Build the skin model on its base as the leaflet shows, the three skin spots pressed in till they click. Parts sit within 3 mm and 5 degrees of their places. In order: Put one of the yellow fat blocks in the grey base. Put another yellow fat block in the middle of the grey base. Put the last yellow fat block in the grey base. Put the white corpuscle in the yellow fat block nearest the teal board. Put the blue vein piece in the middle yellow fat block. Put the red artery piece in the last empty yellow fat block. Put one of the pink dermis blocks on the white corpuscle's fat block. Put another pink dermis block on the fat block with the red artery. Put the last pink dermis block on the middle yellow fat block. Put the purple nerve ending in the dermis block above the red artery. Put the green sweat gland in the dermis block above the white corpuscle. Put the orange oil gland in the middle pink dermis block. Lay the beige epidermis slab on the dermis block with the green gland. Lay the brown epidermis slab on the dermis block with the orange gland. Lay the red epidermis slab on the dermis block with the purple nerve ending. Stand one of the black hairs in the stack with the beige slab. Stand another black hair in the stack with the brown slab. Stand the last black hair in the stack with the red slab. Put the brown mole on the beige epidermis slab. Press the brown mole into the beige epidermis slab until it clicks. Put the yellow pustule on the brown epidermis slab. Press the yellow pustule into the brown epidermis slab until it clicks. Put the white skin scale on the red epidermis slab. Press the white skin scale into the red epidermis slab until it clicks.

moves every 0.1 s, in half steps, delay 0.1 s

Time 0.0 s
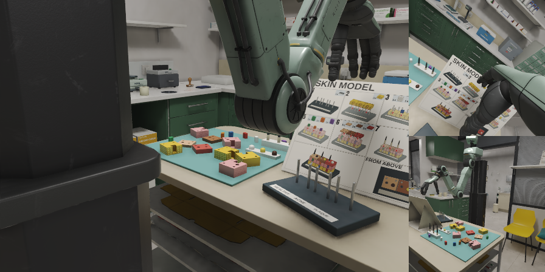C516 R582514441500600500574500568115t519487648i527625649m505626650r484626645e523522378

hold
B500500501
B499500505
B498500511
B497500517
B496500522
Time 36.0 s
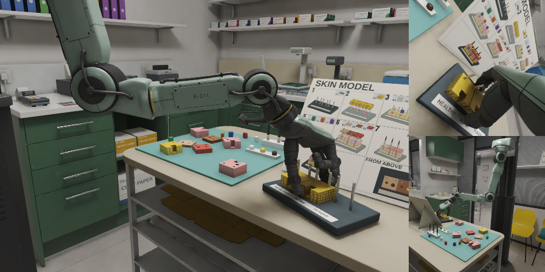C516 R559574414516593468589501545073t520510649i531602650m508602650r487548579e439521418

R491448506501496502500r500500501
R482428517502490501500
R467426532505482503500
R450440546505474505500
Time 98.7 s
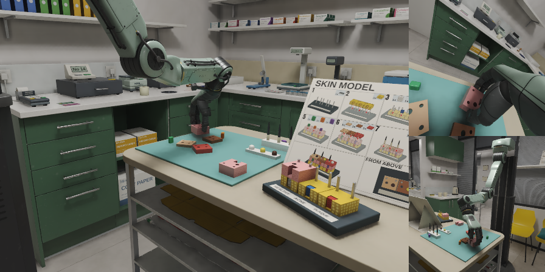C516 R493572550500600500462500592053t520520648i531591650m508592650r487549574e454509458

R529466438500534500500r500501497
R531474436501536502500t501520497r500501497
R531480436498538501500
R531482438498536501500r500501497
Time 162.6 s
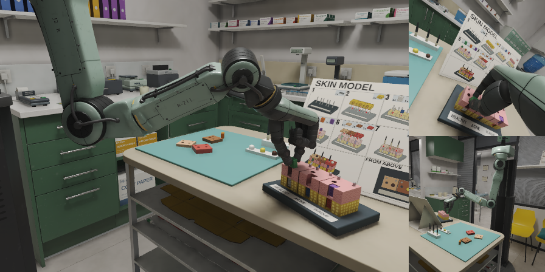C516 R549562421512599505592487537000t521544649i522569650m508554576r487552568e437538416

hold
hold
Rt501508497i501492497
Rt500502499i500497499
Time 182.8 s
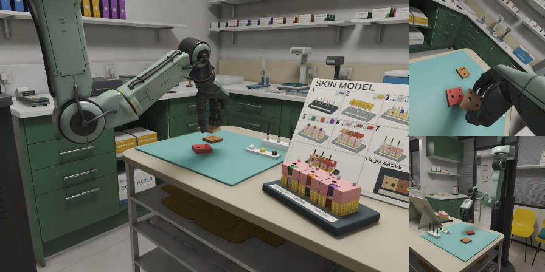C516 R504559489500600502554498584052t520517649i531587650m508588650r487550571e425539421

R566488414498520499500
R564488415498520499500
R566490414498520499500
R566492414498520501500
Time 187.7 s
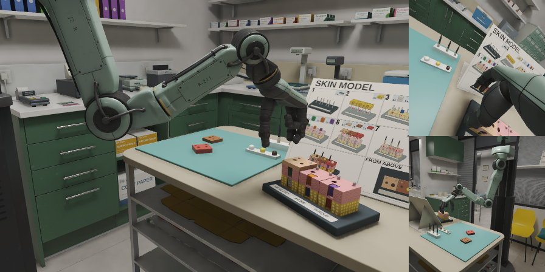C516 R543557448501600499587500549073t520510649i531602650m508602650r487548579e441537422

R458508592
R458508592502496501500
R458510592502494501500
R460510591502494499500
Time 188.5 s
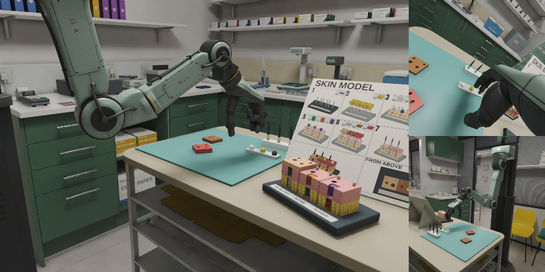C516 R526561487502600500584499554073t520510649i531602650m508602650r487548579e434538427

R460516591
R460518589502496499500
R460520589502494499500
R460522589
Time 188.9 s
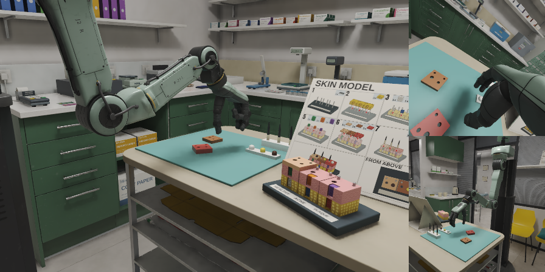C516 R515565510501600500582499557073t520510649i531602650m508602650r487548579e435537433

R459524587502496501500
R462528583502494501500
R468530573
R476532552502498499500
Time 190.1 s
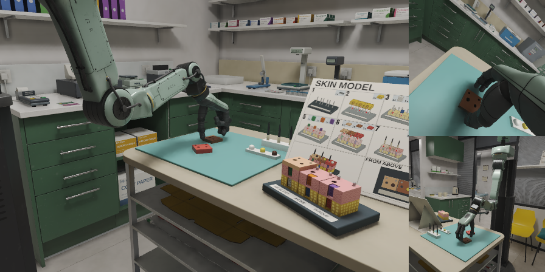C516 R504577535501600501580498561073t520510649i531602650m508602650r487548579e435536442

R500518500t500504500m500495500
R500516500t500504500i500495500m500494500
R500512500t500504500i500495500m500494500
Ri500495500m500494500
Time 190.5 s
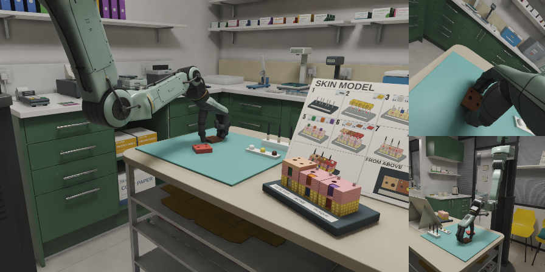C516 R504581535501600501579499561061t520514649i531595650m508594650r487548579e435536441

Rt500504500i500495500m500494500
Rt500504500i500495500m500494499
Rt500505500i500495500m500494499
Ri500495500m500494500
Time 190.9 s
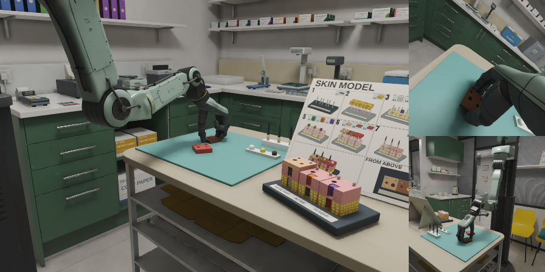C516 R504581535501600501579499561055t520515649i531590650m508588650r487548579e435536441

Rt500501500i500495500m500499500
Rt500504499i499499499m500499499
R503492497t500509499i499498499m500498498r500500498
R506476490t500512499i499497499m500496499r500500496
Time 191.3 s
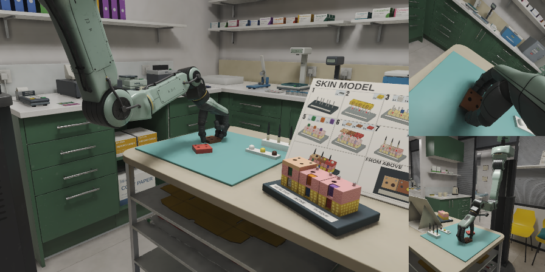C516 R504580535501600501579499561053t520515649i531588650m508587650r487548579e435536441

R513462472500502500500t500510499m500496499
R526458441t500510499i500495499m500495499r500500496
R535462420500504500500r500500497
R540468411m500494499r500500497
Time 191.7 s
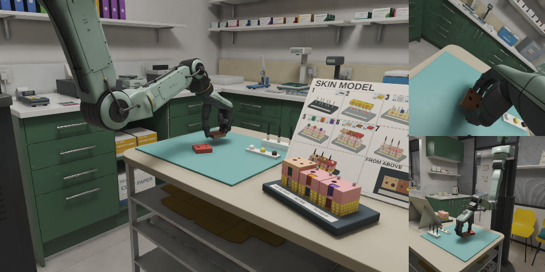C516 R509572523501600501580498560052t519517649i531588650m508587650r487549574e435537436

R542472410498504501500r500501497
R542476410498504501500
R542478410498504501500i499495500r500501497
R541480406498504501500
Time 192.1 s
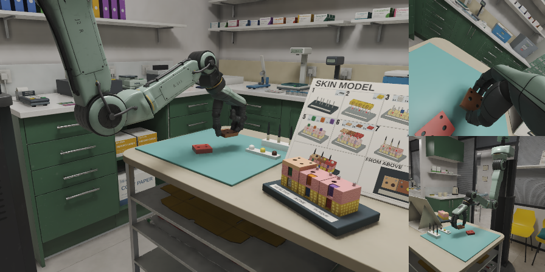C516 R518567505501600501582499558052t519516649i531588649m508587650r487549571e434538431

R541480406498504501500t501510499r500501497
R542480408498504501500
R542482408498504499500
R542484408498504499500r499501499
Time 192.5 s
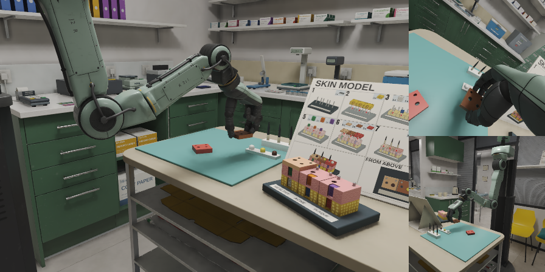C516 R528562482501600501583499555052t520516649i531588650m508587650r487550568e434538426

R542484408500506500500
R544484408
R543486406498504501500
R544488408498506501500
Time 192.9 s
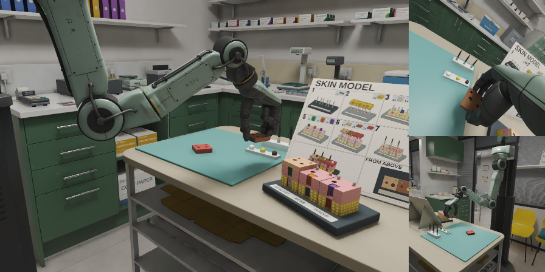C516 R538558461501600502585498553052t520516649i531588650m508587650r486551567e438538423

R542488408
R541488406498504499500
R544488408498504499500
R542492408498504501500
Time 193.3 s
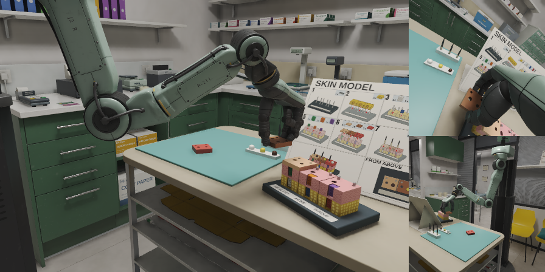C516 R546556443501600501586498550052t520516649i531588650m508587650r486551567e443537420

R543494406498506501500
R543496406
R539500413500504500500
R535506422
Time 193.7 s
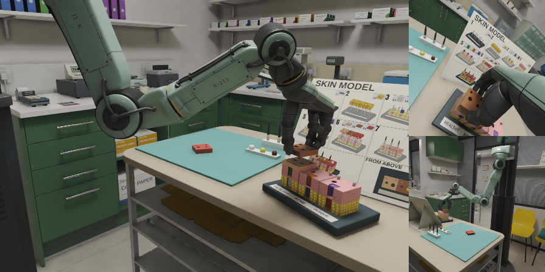C516 R556555422501600501588499548052t520516649i531588650m508587650r486551567e452534414

R526514441498504499500
R515520465
R507518486
hold
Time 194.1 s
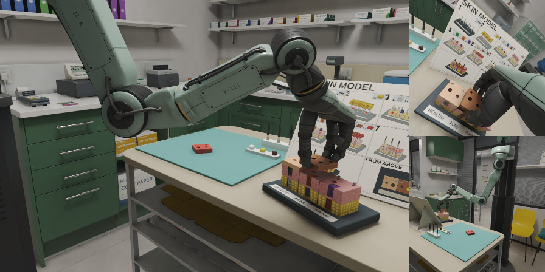C516 R561559411501600501589499546052t520516649i531588650m508587650r486551567e457532410

hold
R500500500
hold
R500500500500498500500
R501500502502492499500
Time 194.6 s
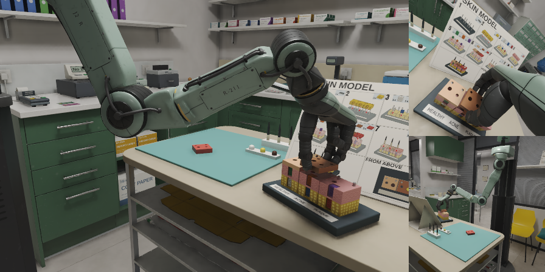C516 R561559410501600500589499546052t520516649i531588650m508587650r486551567e457532410

R502502501502492499500
R502508499
R500512500
R500512500
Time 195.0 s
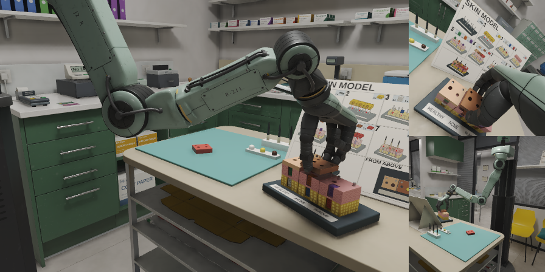C516 R561560411501600501587498550052t520516649i531588650m508587650r486551567e458532409

R500510500
R498510501
R498510501
hold
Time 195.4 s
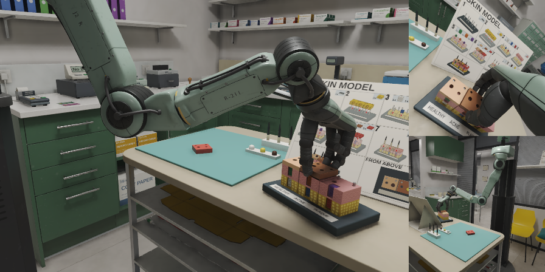C516 R561563411501600501587498549052t520516649i531588650m508587650r486551567e457532410

R500500500
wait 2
Rt501505500i500498500m500497499
Rt500501500i500499500m500499500
Rt500499500i500501500m500501500
hold
Rt500499500i500501500m500501500
Rt500499500i500502500m500502500
Rt500495500i500505500m500506500r500500501
Rt500493500i500511500m500512500r500498506
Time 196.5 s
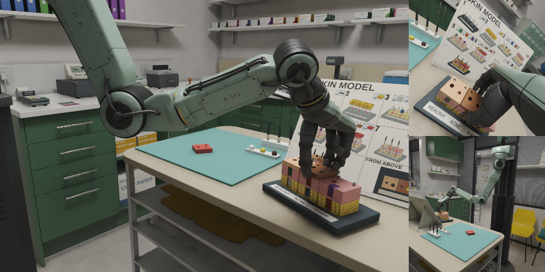C516 R561563411502600501587498549056t520514649i531590650m508589650r486551567e457532410

Rt500493500i500511500m500512500r501499506
Rt500496500r501499506
Rt500499500r501499506
Rt500502500r500499506
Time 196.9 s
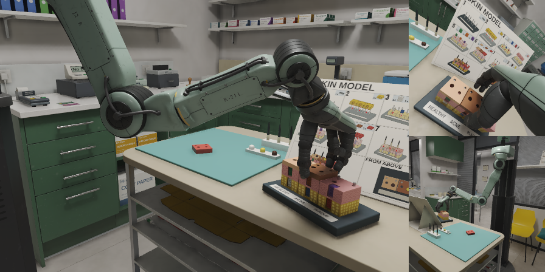C516 R561563411501600501587498549075t519507649i531601650m508601650r487550574e457532410

R499490502500498500500t500503500
R495472505500496500500
R482466525500490500500
R461472556500478500500r500499501
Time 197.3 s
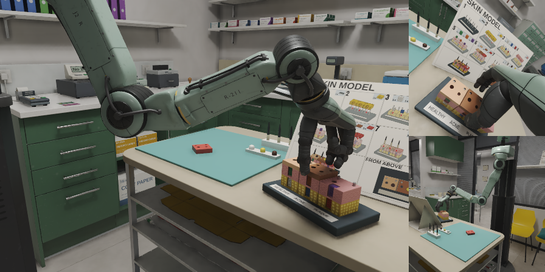C516 R560559412502600501586498552073t519510649i531602650m508602650r487549579e457532410

R445484575500470500500
R440494584501466502500
R440500586501464502500
R440504586501464502500
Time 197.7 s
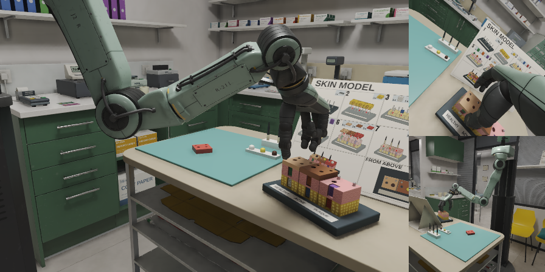C516 R550556426502600501574498567073t519510649i531602650m508602650r487548580e452534413

R438508585501464502500
R440508584501464502500
R438510587501464502500
R438512587502466501500
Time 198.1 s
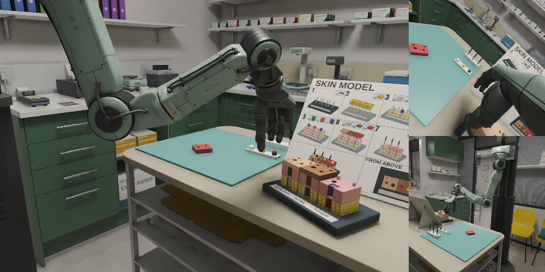C516 R536558445501600501553499585073t519510649i531602650m508602650r487548580e446536418

R440514584502466501500
R440514584502464501500
R440516584501464502500
R440518584501466502500
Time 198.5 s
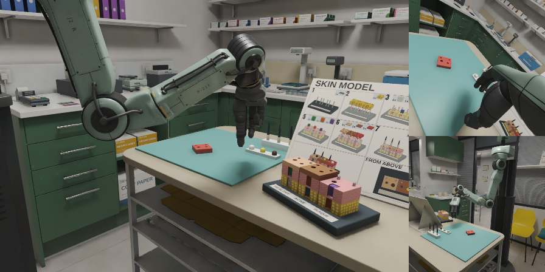C516 R523560464501600501528499596073t519510649i531602650m508602650r487548580e441537422

R440520586502466501500
R440520586502464499500
R440524584502466499500
R441528582502466501500
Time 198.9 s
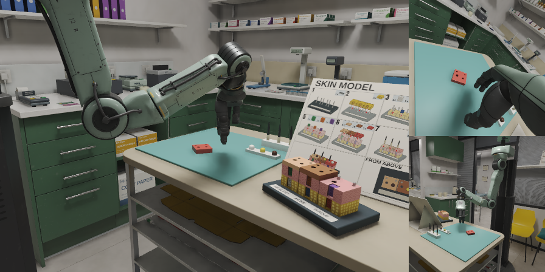C516 R509564483500600500502500600073t519510649i531602650m508602650r487548580e438538425

R444530577502468501500
R452532569502472501500
R464534551502480501500
R481532530502488499500
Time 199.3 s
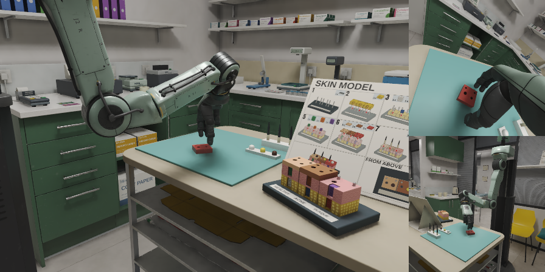C516 R496572501500600500476499597073t519510649i531602650m508602650r487548580e438537430

R493522512
R497510503
hold
hold
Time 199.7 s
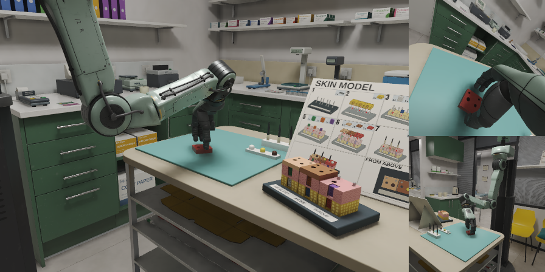C516 R494576504500600501472499596073t519510649i531602650m508602650r487548580e437537430

hold
R502512501501498502500t500504500i500498500m500496500
R503524503t500505500i500496500m500495500
R501522502t500505500m500495500
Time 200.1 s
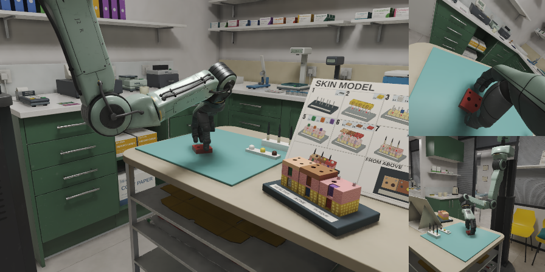C516 R495579504499600501472498596068t520512649i531600650m508599650r487548580e438537430

R501516502t500505500i500496500m500494500
R500508500t500504500i500495500m500494500
Rt500504500m500494500
Rt500504500i500495499m500494499
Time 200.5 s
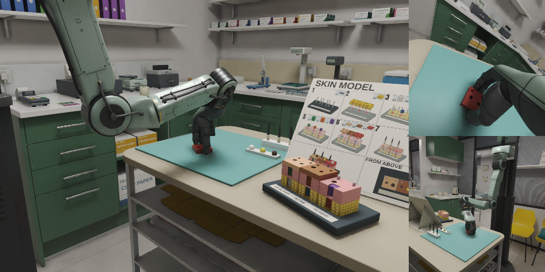C516 R495581504499600501472498596057t520517649i531595650m508592650r487548580e437537430

R500500500t500504500i500494499m500494499
Rt500499500m500499500
Ri500496500
Rt500505499i500500501m500498499r500500499
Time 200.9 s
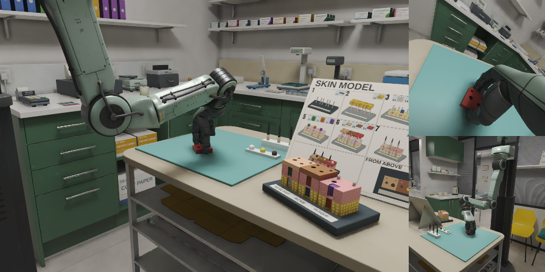C516 R495581504499600501472498596054t520517649i531590650m508590650r487548580e437537430

R500496500t500511499i500499500m500495498r500500497
R503480495500502500500t501515498i499496499m500493498r500500496
R509462487500504500500
R524450465500514500500i499494499m500492498r500500496
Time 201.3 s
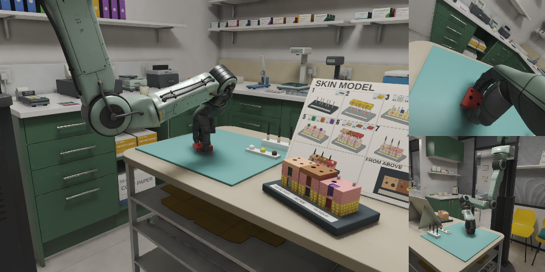C516 R495576503499600501473498596051t520520648i530591650m508590650r487548576e438537430

R542446439500524500500
R552454424500528500500r500500497
R557462417498530501500t500513499r500501497
R558470414498532501500
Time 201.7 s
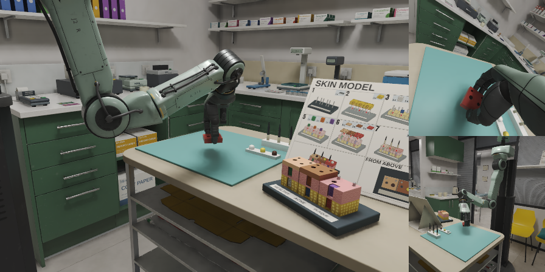C516 R506566487500600502493498600051t520520648i530590650m508590650r487548573e438538426

R560474414498532501500r500501497
R559478412498532501500
R561478411498532501500r500501497
R561480411498532501500
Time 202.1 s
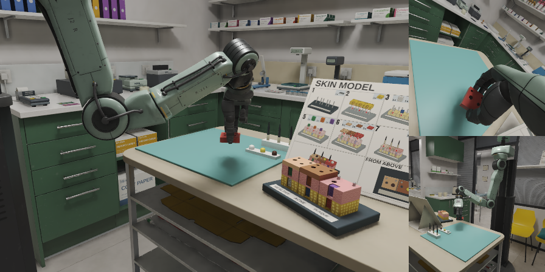C516 R519560468500600503518497598051t520520649i530590650m508590650r487550570e441537422

R561482411498534501500
R561486411498534499500r500502499
R561486411498532499500
R561488411498532501500
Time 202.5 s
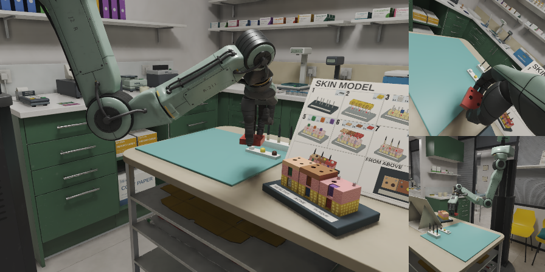C516 R533557448500600503542497591051t520520649i530590650m508590650r487552568e447536418

R561490409498534501500
R561490409498534499500
R561492411498534499500
R561494411498534499500
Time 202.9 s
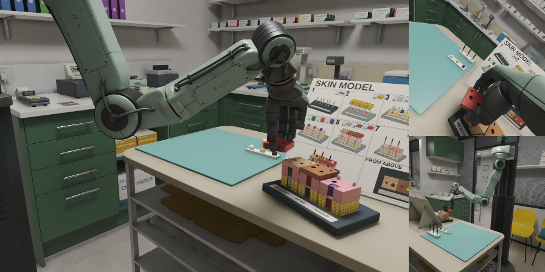C516 R546555429500600503564498577051t520520649i530590650m508590650r487552568e453534413

R563496411498534499500
R561498411498532499500
R559502412498532499500
R555508419498530499500
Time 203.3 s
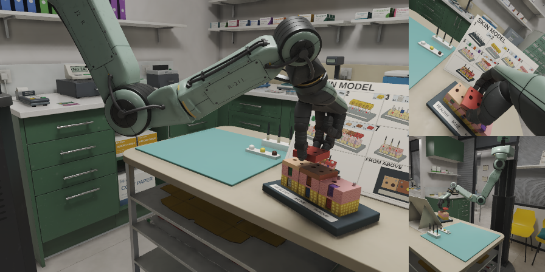C516 R560554409501600502581498559051t520520649i530590650m508590650r487552568e461530407

R549514429498528499500
R533520452499518498500
R517524477499510498500
R506516492
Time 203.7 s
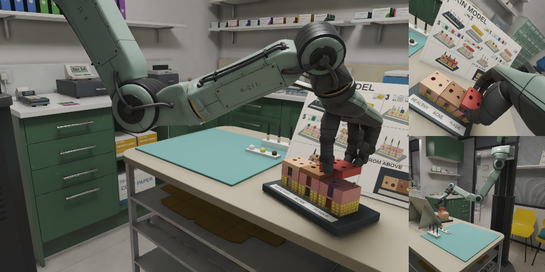C516 R567558398501600502588498547051t520520649i530590650m508590650r487552568e465528404

hold
R500500500
hold
hold
R499500498501498502500
